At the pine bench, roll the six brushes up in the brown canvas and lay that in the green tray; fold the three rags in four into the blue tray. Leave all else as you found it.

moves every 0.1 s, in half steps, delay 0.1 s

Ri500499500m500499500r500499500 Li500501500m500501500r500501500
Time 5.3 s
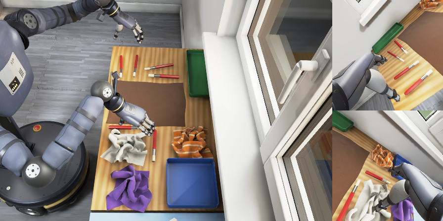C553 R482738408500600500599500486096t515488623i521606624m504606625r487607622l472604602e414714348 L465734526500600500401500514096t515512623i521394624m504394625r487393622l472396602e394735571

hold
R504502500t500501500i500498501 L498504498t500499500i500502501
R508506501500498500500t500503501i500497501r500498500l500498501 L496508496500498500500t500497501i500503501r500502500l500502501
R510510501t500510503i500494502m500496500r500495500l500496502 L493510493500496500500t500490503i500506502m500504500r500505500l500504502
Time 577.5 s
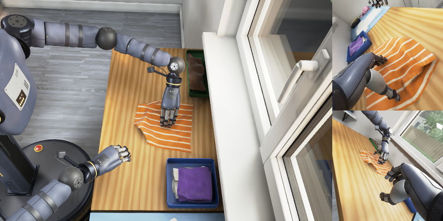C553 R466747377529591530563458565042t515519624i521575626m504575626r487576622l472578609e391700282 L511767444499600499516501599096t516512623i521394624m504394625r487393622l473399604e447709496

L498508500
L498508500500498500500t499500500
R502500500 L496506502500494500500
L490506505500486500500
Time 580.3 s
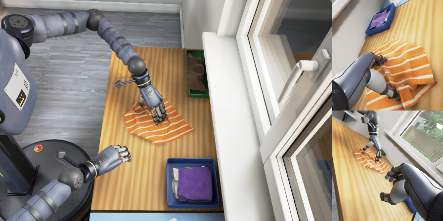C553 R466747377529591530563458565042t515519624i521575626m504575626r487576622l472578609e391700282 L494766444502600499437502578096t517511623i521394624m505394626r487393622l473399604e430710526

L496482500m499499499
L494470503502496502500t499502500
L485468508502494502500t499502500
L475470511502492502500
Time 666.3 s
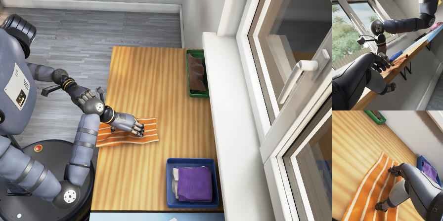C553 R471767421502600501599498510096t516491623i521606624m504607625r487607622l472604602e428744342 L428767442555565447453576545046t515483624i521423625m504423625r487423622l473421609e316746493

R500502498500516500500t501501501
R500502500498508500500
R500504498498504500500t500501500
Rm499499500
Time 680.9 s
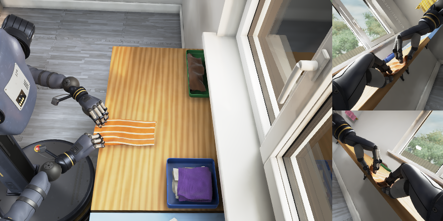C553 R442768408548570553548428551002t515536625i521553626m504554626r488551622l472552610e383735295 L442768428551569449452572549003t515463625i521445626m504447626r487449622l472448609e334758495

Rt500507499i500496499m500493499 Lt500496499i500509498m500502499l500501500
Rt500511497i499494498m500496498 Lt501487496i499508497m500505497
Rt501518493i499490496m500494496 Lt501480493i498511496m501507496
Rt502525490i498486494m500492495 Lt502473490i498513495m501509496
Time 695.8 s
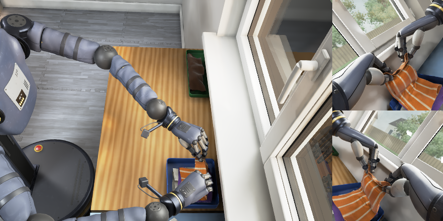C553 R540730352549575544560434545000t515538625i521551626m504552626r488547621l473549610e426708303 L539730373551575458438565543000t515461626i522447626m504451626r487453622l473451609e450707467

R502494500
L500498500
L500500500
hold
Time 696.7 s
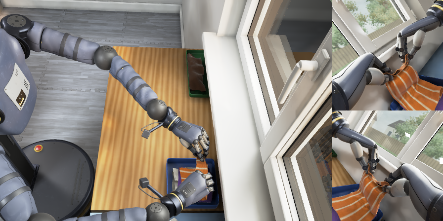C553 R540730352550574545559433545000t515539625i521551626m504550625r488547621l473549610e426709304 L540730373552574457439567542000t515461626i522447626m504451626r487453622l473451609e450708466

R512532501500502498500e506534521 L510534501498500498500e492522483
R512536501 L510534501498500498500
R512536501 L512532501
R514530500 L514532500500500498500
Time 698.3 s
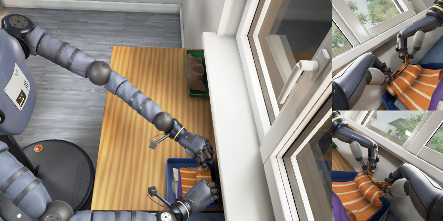C553 R547747352551574544559432544000t515539625i521551626m504550625r488547621l473549610e432720316 L547747373553573457440569542000t515461626i522447626m504451626r487453622l473451609e445715452

R484506498 L484504502500502502500
R478508498500498500500 L480508500
R474510499498498502500 L474510499502502502500
R474510499 L472510499502502502500
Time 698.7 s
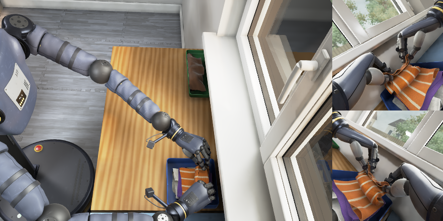C553 R544748352551573545558432545000t515539625i521551626m504550625r488547621l473549610e429721314 L544748373552573456440568542000t515461626i522447626m504451626r487453622l473451609e445718457

R472512499500498502500 L472512501500502502500
R472514499500498502500 L472514499500502502500
R474516499498498502500 L472516499502502504500e503504524
R474516499498498502500 L474516499502502504500e505496524
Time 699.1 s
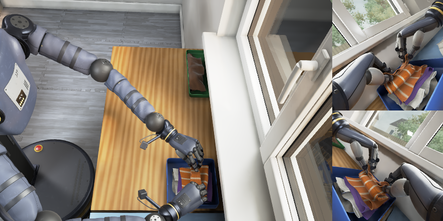C553 R538751352549574546559433546000t515539625i521551626m504550625r488547621l473549610e424723309 L537751373551574456440567544000t515461626i522447626m504451626r487453622l473451609e444722463

R474516499498498502500 L476516501502502502500t501485495
R478514498498498502500 L476514499502502502500t501486496
R484512500 L482510500
R490508501 L490506499500502502500
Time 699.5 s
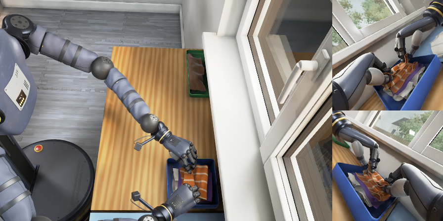C553 R532754352547576545559435548000t515539625i521551626m504550625r488547621l473549610e420724306 L532754373549576457439565546000t515461626i522447626m504450626r487453622l473451609e445723467

R494502501 L496504500
hold
hold
hold
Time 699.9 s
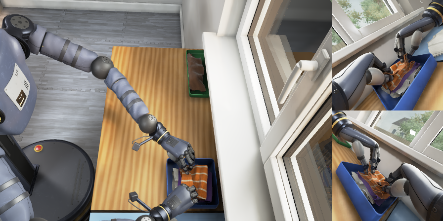C553 R531755352547576545559435548000t515539625i521551626m504550625r488547621l473549610e419725305 L530755373548577457439564546000t515461626i522447626m504450626r487453622l473451609e445723468

R502494500 L502494502
R502486500498500502500 L504484502
R504472500 L504472502502500502500
R506460501498500502500 L506462501
R508452501496500502500 L508454501502498502500
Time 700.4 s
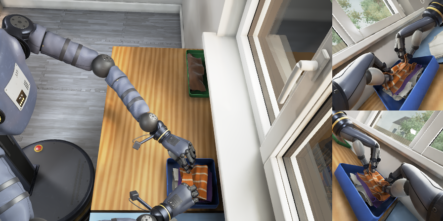C553 R531752352546577545560436548000t515539625i521551626m504550625r488547621l473549610e419723304 L531752373547577457439564547000t515461626i522447627m504450626r487453622l473451609e446720469

R508448501496500502500 L508450501502498504500
R506446501496500504500 L504444500502500504500
R502442502496498504500 L502442500502502504500
R500438502496498504500 L500440502504502504500e517424508
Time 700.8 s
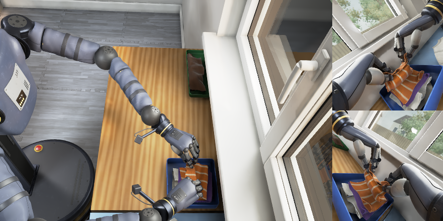C553 R533741352544579543562439550000t515539625i521551626m504550625r488547621l473549610e421715302 L533741373546579459437562547000t515461626i522447626m504450626r487453622l473451609e450710470

R498436502496498504500 L498436502504502504500
R496436502496498504500 L496436502503502506500
R494438501496498504500e501456490 L492440501503502506500
R490442499496498504500e499456488 L488442501503502506500
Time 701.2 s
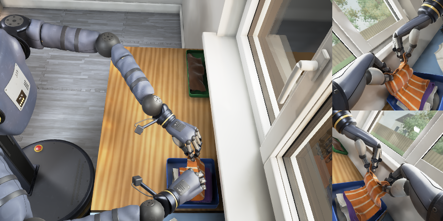C553 R533728352541582541563442552000t515539625i521551626m504550625r488547621l473549610e423706300 L532728373543581460436558550000t515461626i522447626m504450626r487453622l473451609e453694472

R486444500498498504500 L486444502503504506500
R484448502498496504500 L484446500502504504500
R484448502496496504500 L484446500502502504500
R482452500496498504500 L482454502502502504500
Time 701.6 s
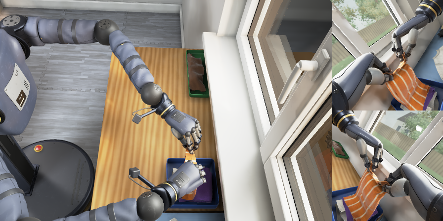C553 R530715352537584540564445555000t515539625i521551626m504550625r488547621l473549610e423698298 L529715373539583461435555552000t515461626i522447626m504450626r487453622l473451609e453681473

R480458500 L480458502502502504500
R478464500498500502500 L478464500
R478468500 L478468500502500502500e495468507
R478474500 L478474500e495472507
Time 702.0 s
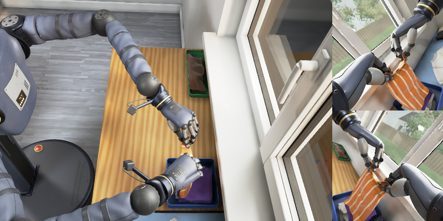C553 R525706352535585539565448556000t515539625i521551626m504550625r488547621l473549610e421693296 L525706373536585462434553554000t515461626i522447627m504450626r487453622l473451609e452672475

R480480498 L478480500
R482488500500500502500 L482488500
R486494500 L486494500
R490498499 L490498501
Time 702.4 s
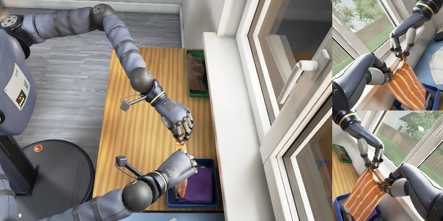C553 R521702352534586539565449556000t515539625i521551626m504550625r488547621l473549610e418691293 L520702373536585462434552554000t515461626i522447627m504450626r487453622l473451609e451668476

R494500501 L494500501
R496500500
L498500500
hold
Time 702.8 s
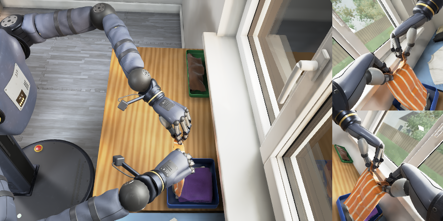C553 R519702352534586539565449556000t515539625i521551626m504550625r488547621l473549610e416691292 L519701373536585462434552554000t515461626i522447627m504450626r487453622l473451609e451668477

hold
hold
hold
hold
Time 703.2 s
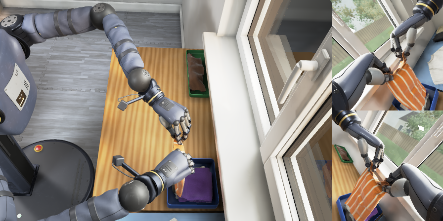C553 R519701352534586539565449556000t515539625i521551626m504550625r488547621l473549610e416691292 L519701373536585462434552554000t515461626i522447627m504450626r487453622l473451609e451668477

hold
hold
hold
hold
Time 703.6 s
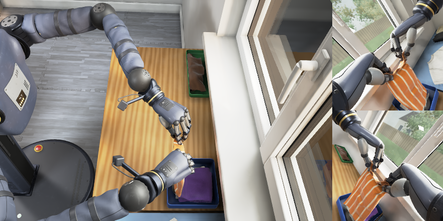C553 R519702352534586539565449556000t515539625i521551626m504550625r488547621l473549610e416691292 L519701373536585462434552554000t515461626i522447627m504450626r487453622l473451609e451668477

R500502500 L500502500
R498504500 L500504500
R496508500 L500508500500500502500
R494510499 L500512502
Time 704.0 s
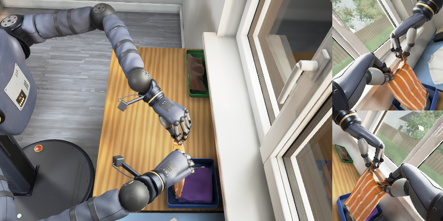C553 R519702352534586539565449556000t515539625i521551626m504550625r488547621l473549610e416691292 L519702373536585462434552554000t515461626i522447626m504450626r487453622l473451609e451669477

R494512499500500498500 L500514502
R496514500 L502514502
R502512500e500500500 L506512501
R508510501e506496503 L510510501
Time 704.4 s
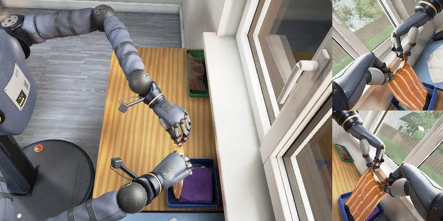C553 R518705352535585539565448556000t515539625i521551626m504550625r488547621l473549610e415693291 L519705373535586462433551554000t515461626i522447627m504450626r487453622l473451609e451670477

R512508501 L514508500
R516510500 L516508500
R520506500 L518506502
R520506500 L518506502
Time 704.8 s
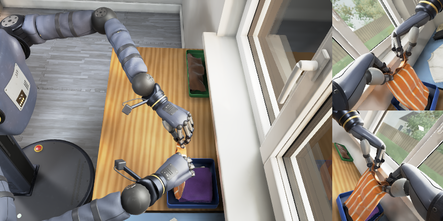C553 R521707352535585539565448556000t515539625i521551626m504550625r488547621l473549610e417693293 L522707373535586462433551554000t515461626i522447626m504450626r487453622l473451609e452672476

R520506502 L520506502500500498500
R522508500502500498500 L518508502
R522508500 L518508502498500498500e501500490
R520506500 L518506500e501500488
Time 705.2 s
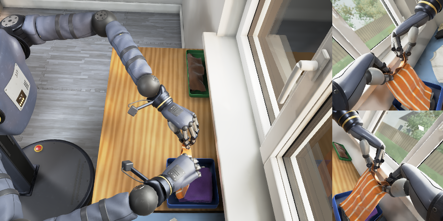C553 R526709352535585539564448556000t515539625i521551626m504550625r488547621l473549610e421694296 L526709373536585462434552554000t515461626i522447626m504450626r487453622l473451609e452673473

R514502500 L512502501
R508502499 L506502501
hold
L500500500
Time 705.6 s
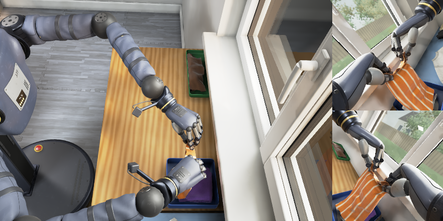C553 R529710352535585540564447556000t515539625i521551626m504550625r488547621l473549610e423695298 L529710373536585461434553554000t515461626i522447627m504450626r487453622l473451609e452673472

hold
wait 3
R502502502502500498500 L504502502500500498500
R506506501 L508506501
R512514499502502496500 L514512500498498496500
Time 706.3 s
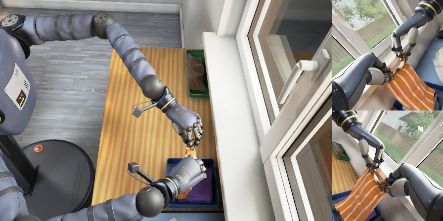C553 R529710352536584540564447555000t515539625i521551626m504550625r488547621l473549610e423695298 L530710373537585461434553553000t515461626i522447626m504450626r487453622l473451609e452674471

R516518498504504496500 L520518500495496494500
R518522498505504493500 L524524501495496492500
R518524500505504493500 L524524501495496492500
R518528500505506493500 L522528500493496493500
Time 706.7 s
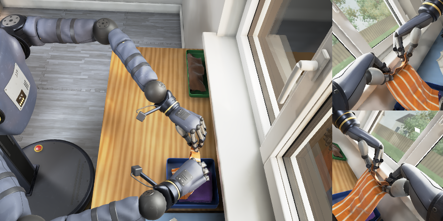C553 R533714352540582541563443553000t515539625i521551626m504550625r488547621l473549610e424699299 L534714373541582460435557551000t515461626i522447626m504450626r487453622l473451609e453680470

R516530498505506491500 L518530498493494491500
R514536498505504491500 L514534498495494490500
R514538500505504491500 L512536501495494490500
R514538500505504491500 L510538501497496492500
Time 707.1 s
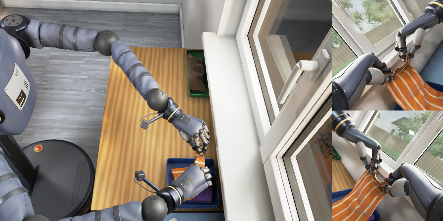C553 R537720352546578543561437548000t515539625i521551626m504550625r488547621l473549610e425705301 L538720373547578458437563546000t515461626i522447626m504450626r487453622l473451609e453693468

R514540498503504494500 L510540501497498494500
R514542500504502496500e506528517 L510540501497500494500
R514542500504500496500 L508542501497500494500
R514540502 L510542501
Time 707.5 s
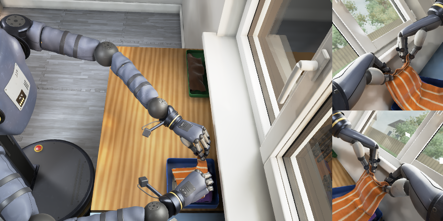C553 R540729352550574544559433544000t515539625i521551626m504550625r488547621l473549610e425713305 L541729373552574458439567543000t515461626i522447626m504450626r487453622l473451609e451704466

R514540500 L512540501498500498500
R516536500 L512536499
R516534500 L512534501
R514532500 L510532501
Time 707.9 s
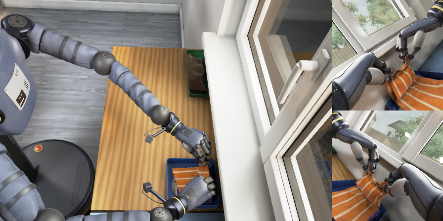C553 R543738352551573545558432544000t515539625i521551626m504550625r488547621l473549610e428718310 L543738373553573456441568542000t515461626i522447626m504450626r487453622l473451609e448712461

R510530501 L510530501
R508528501 L508526499
R506524501 L506522501
R504516500 L504516502
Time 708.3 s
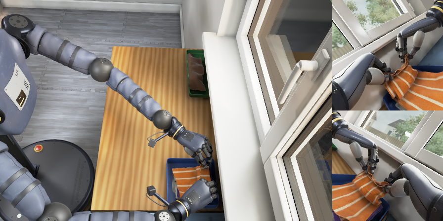C553 R546745352551573545558432544000t515539625i521551626m504550625r488547621l473549610e431721316 L546745373553573456441568542000t515461626i522447626m504450626r487453622l473451609e446714455

R502508500 L502512500
R502504500
hold
hold
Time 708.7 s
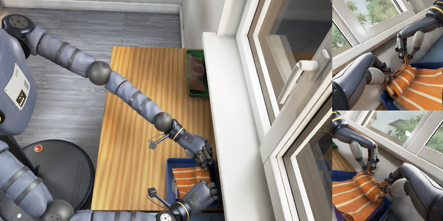C553 R547748352551573545558432544000t515539625i521551626m504550625r488547621l473549610e432722317 L546748373553573456441568542000t515461626i522447626m504450626r487453622l473451609e445715452

hold
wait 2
R494500501 L496500500
R490502501 L490502501
R482504500 L482504502500500502500
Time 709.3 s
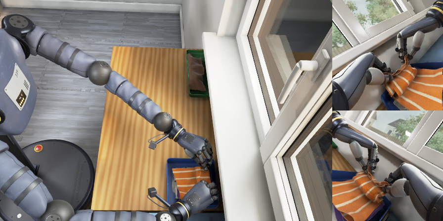C553 R546747352551573545558432544000t515539625i521551626m504550625r488547621l473549610e431722317 L546747373553573456441568542000t515461626i522447626m504450626r487453622l473451609e445716453

R476504501500498500500 L474504501
R472508499498498500500e477500472 L470506501500502502500
R470508499498498502500 L468508500e502508536
R470510499 L466510500502502502500e504504534
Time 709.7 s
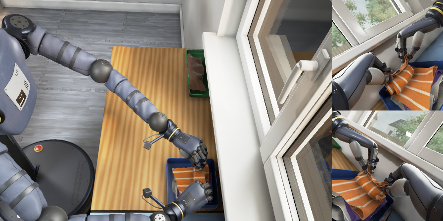C553 R542749352551573545558432545000t515539625i521551626m504550625r488547621l473549610e427723312 L541749373552574456440568543000t515461626i522447626m504450626r487453622l473451609e445720460

R470510499500498502500 L466512500502502504500e501506530
R472512497498496502500 L468514498e501508524
R473514497 L468514498502504502500e498510522
R476514499498498502500 L470514497502504504500e498506518
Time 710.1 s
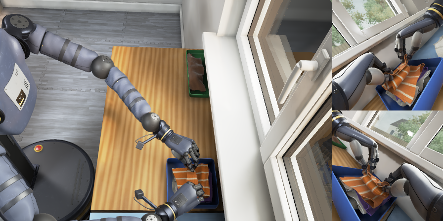C553 R535751352549575545558434547000t515539625i521551626m504550625r488547621l473549610e422724307 L534751373550575457439566544000t515461626i522447627m504450626r487453622l473451609e445721467

R475512497496498504500 L473512497503502506500e500500514
R478510498496500504500 L475510497502500504500e503498510
R482510498496500504500 L480508498504500504500e503498510
R488508499496500504500 L486506498e501498506
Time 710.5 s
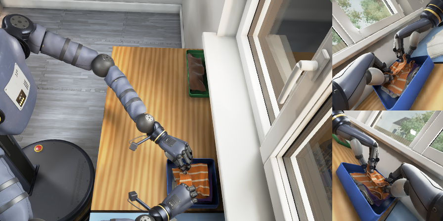C553 R530754351547577544560436549000t515539625i521551626m504550625r488547621l473549610e418724304 L527754372547577458438564546000t515461626i522447627m504450626r487453622l473451609e445722470

R494504499 L490504499502500502500
L494502501500500502500
R498500500
hold
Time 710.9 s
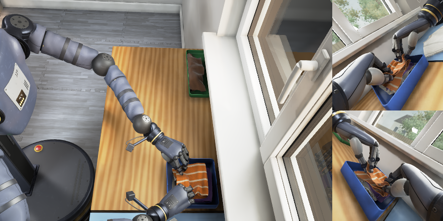C553 R528755351545578543561438549000t515539625i521551626m504550625r488547621l473549610e417723302 L525755372546579459437562547000t515461626i522447627m504450626r487453622l473451609e445722471

hold
R500500500
R500500500498500502500 L500500500502500502500
R502500500 L502502500502500504500
R504500500497500506500 L502504498503500506500
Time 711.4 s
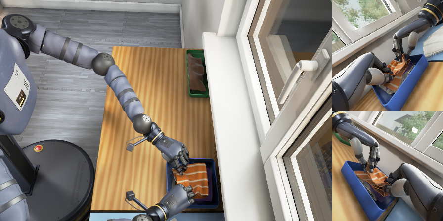C553 R528756351544579542561439550000t515539625i521551626m504550625r488547621l473549610e417723302 L525755372546579459437561548000t515461626i522447627m504450626r487453622l473451609e446721471

R504500502493498511500 L500506498507502511500
R504498502489498513500 L500506498509502513500
R504500502490500515500 L502506498509500513500t501485495i498510497
R504500500493500511500 L502504500507500511500t500486495
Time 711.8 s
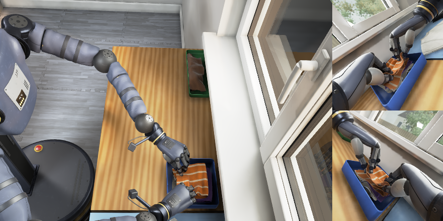C553 R528756351538584539565446553000t515539625i521551626m504550625r488547621l473549610e420718302 L525757372539584463433554551000t515461626i522447626m504450626r487453622l473451609e448715469

R502500498496500504500
Li499510497
hold
Lt501486496
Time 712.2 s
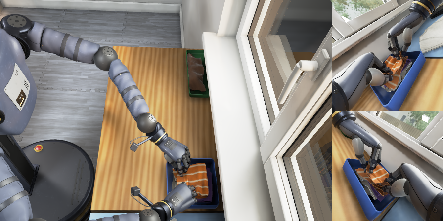C553 R529756351534587536568451555000t515539625i521551626m504550625r488547621l473549610e421715302 L525758372535587465430549552000t515461626i521447627m504451626r487453622l473451609e450710467

R502498500 L500500500
R502498500498500502500 L500502500502500504500
R504498500496500504500t502523491 L500502500503500506500t501486496
R504496502t501516494i499491497m500499499r500503500l499502500 L502498498t501491497i500506498m500501499r500497500l500497500e501496494
Rt501506498i499499499m500503500r500506500l499506500 L502498498t500496498i500502499m500498499r500494500l500495500e498506496
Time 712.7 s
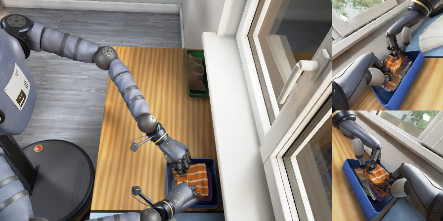C553 R529756351533588535568453555000t515539625i521551626m504550625r488547621l473549610e422714303 L525758371533588466429547553000t515461626i521447626m504451626r487453622l473451609e450708466

R502498504t500496499i500507499m500509500r500511500l499511500 L502498500t500504498i500495499m500491499r500491500l499489501e500506496
R502498504t500499499i500504499m500505500r500506500l500507500 L504496500t500498498i499498499m501496499r500494500l500495500e500504496
R502496504t501494499i500511498m500508500r500508500l500507500 L504496498t500505498i499490498m501490499r500492500l500492500e500502496
R502496504t500496500i500506500m500503501r500504500 L502496496t500503500i500495499m500496500r500495500l500496500e500498496
